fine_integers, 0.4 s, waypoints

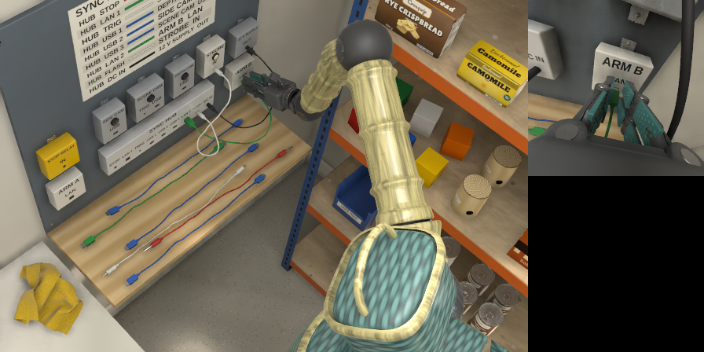R 834 -659 171, 92 -6 -38, -7 -100 -2, 16. Base. Camera 41 466 1696, 30 -48 -82, -76 -65 11
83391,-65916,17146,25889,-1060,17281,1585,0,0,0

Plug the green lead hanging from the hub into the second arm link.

84469,-65899,17188,25840,-1060,17358,13,5,0,-3
